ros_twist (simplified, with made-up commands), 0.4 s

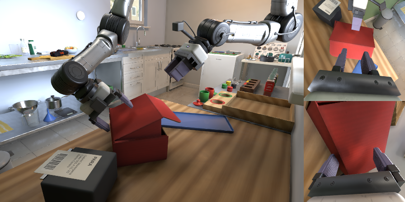R 367 -69 104, -56 42 -71, -57 43 70, 94. L 225 40 232, 56 -43 -71, -61 -80 0, 40. Camera 706 319 346, -75 -56 -36, -61 79 3

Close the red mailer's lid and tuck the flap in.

right_twist: {linear: {x: 0.011, y: -0.007, z: 0.008}, angular: {x: 0.19, y: 0.25, z: -0.01}}
right_gripper: {position: 0.094}
left_twist: {linear: {x: 0.000, y: 0.000, z: 0.000}, angular: {x: 0.00, y: 0.00, z: 0.00}}
left_gripper: {position: 0.040}
